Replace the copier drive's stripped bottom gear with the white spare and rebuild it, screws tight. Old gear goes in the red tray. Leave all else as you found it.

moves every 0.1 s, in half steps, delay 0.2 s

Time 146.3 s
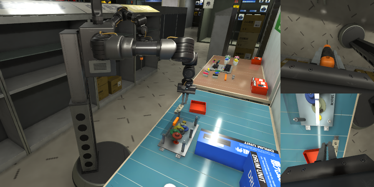C527 R573636495500600500404500529008e548539447 L503593631500600500447500415033e459508669

R500550573500522497500
R500570543500514497500
R501578514
R499564498
R498542494
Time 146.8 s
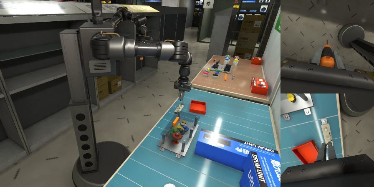C527 R574642516500600500413500549008e548548468 L503593631500600500447500415033e458508669

R499518496
R499506498
hold
hold
hold
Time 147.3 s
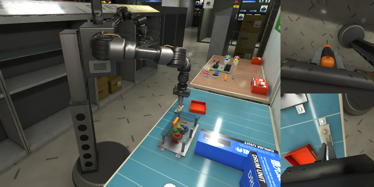C527 R573654516501600500414501551008e547555470 L503593631500600500447500415033e458508669

hold
R499500498
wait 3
R500504500
R500508500
R500512503
R501516502
R501516502
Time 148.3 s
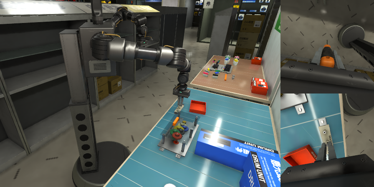C527 R573654516501600500414501551008e547555470 L503593631500600500447500415033e458508669

R500512500
R500506500
R500506500
hold
hold
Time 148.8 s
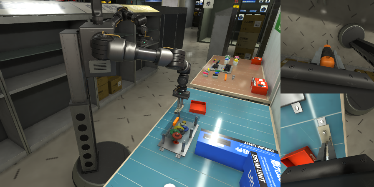C527 R573658516501600500414501551008e546557471 L503593631500600500447500415033e458508669

hold
hold
R499504498
R500506500
R500506500500500500516
hold
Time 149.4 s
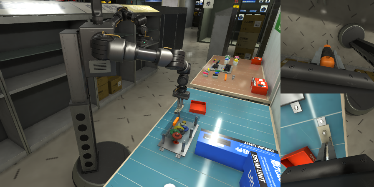C527 R573658517501600500414501551008e546558471 L503593631500600500447500415033e458508669

hold
R499500498
hold
hold
hold
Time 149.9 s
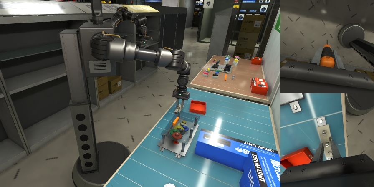C527 R573659517501600500414501551024e546558472 L503593631500600500447500415033e458508669

R500490500
R500478500
R500456500
R500438500
R500424497
R496424488
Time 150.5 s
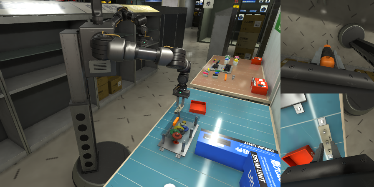C527 R573654517501600500414501551024e546556471 L503593631500600500447500415033e458508669

R490436467
R487452442
R478472411e506470408
R474486392
R471494382
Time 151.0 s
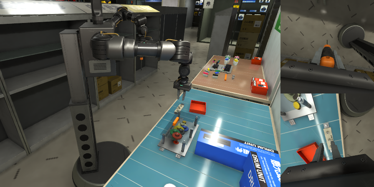C527 R571639509501600500414501551024e548545461 L503593631500600500447500415033e458508669

R471496384500500503500
R474500399
R479504418
R486508448
R491510472
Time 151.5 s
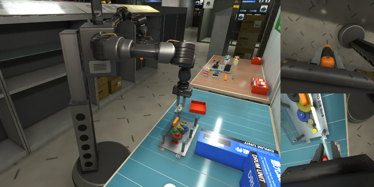C527 R565637483500600500414500551024e546541434 L503593631500600500447500415033e458508669

R496508491
hold
R500500500
hold
hold
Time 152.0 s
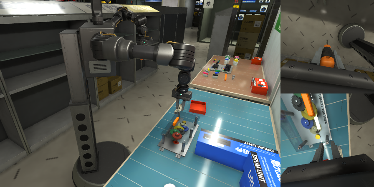C527 R563639478500600500414500551024e544542428 L503593631500600500447500415033e458508669

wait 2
R500504500
R500508500
R500516500
R500520500
R500518500
R500510500
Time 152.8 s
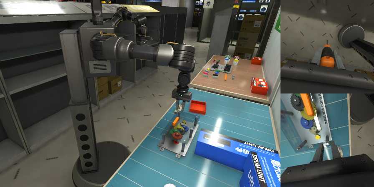C527 R563640478500600500414500551024e544543428 L503593631500600500447500415033e458508669

hold
hold
R499500498500500500476
hold
hold
hold
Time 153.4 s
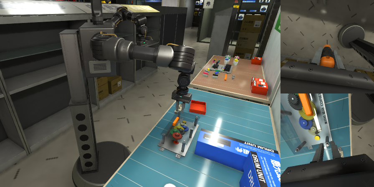C527 R563643478500600500414500551024e544545428 L503593631500600500447500415033e458508669

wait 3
R500498500
R500494500
R501486502
R501478504
R505472516
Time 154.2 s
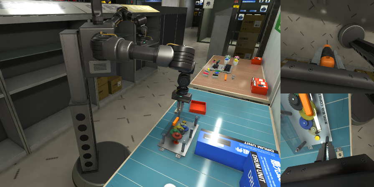C527 R563642477500600500414500551008e544545428 L503593631500600500447500415033e458508669

R508472534
R518476561
R526484585
R534492605e520494607
R535498614
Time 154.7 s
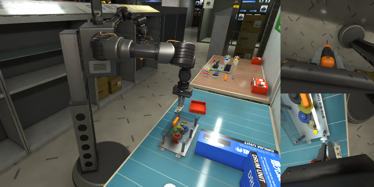C527 R566636486500600500414500551008e545541433 L503593631500600500447500415033e458508669

R539500618
R536504615
R534512605
R528526591
R519548566
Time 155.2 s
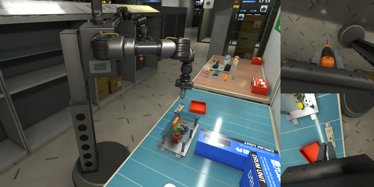C527 R574636510499600500414500551008e548542462 L503593631500600500447500415033e458508669

R513566540
R506572518
R501562502
R499542496
R499522496
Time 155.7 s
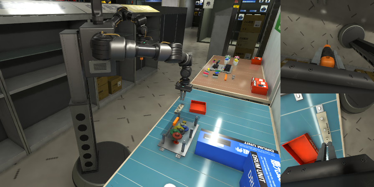C527 R579648525499600500414500551008e545552482 L503593631500600500447500415033e458508669

R499508498
hold
R499500498
hold
hold
hold
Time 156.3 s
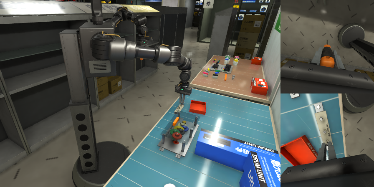C527 R578654525500600500414500551008e544556483 L503593631500600500447500415033e458508669

hold
R500504500
R500508500
R500514500
R501516502
R500516503
R500512500
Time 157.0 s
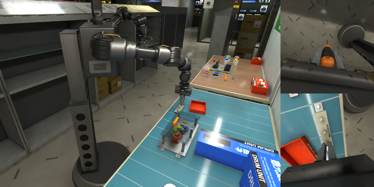C527 R578656525500600500414500551008e543557484 L503593631500600500447500415033e458508669

R500508500
R499506498
hold
hold
hold
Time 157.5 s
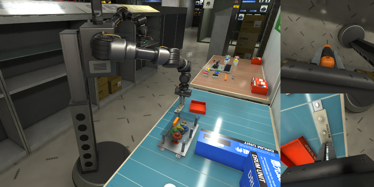C527 R578658525500600500414500551008e543559485 L503593631500600500447500415033e458508669

R500502500
hold
R500506500
R502504499500500500516
R500504500
hold
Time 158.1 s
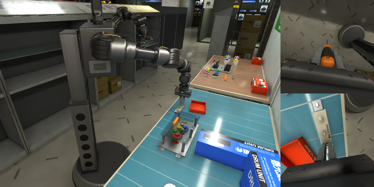C527 R578659525500600500414500551008e542560485 L503593631500600500447500415033e458508669

hold
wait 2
R500488500
R500474500
R502450499
R499434498
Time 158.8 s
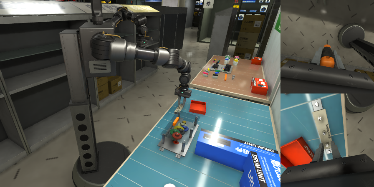C527 R578659525500600500414500551024e542560485 L503593631500600500447500415033e458508669

R500418497
R496416495500500500516
R492426479
R483444458
R475468424
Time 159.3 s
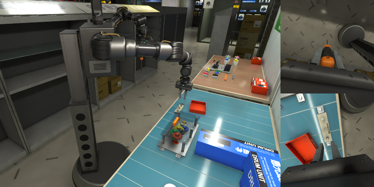C527 R578643525500600500414500551024e546548480 L503593631500600500447500415033e458508669

R467486400
R461498384
R460498383
R460498383
R461500384e481488382 Le500498500
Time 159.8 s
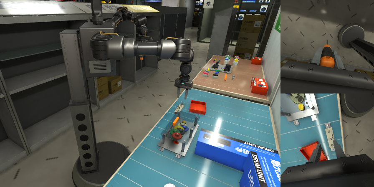C527 R572635507500600500414500551040e548542456 L503593631500600500447500415033e458508669

R460500383
R460500383
R458500381
R460498383
R460498387
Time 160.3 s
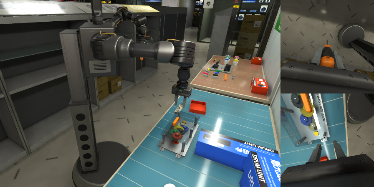C527 R562635478500600500414500551040e543540427 L503593631500600500447500415033e458508669

R462500393
R469506416
R478510441
R489510468
R495508486
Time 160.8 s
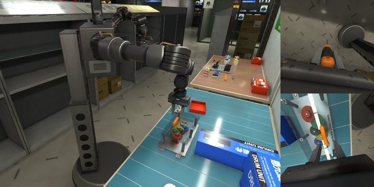C527 R554635454500600500414500551040e531540403 L503593631500600500447500415033e458508669

hold
hold
hold
hold
R500506500e502496503
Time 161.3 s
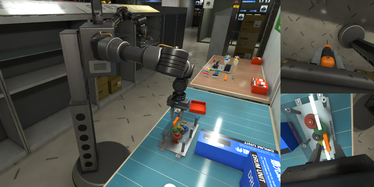C527 R551637448500600500414500551040e528541399 L503593631500600500447500415033e458508669

R501512502
R501522502
R501530502
R500528500
R500520500
R500510500
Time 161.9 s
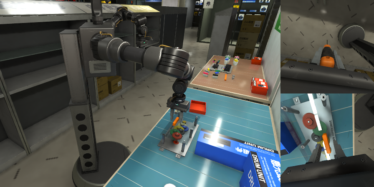C527 R552641448500600500414500551040e529542401 L503593631500600500447500415033e458508669

hold
hold
R500500500500500500460
hold
hold
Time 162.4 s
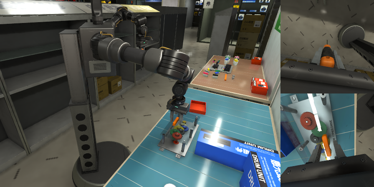C527 R552643448500600500414500551040e530544401 L503593631500600500447500415033e458508669

hold
hold
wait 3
R500496500
R500492500
R500482500
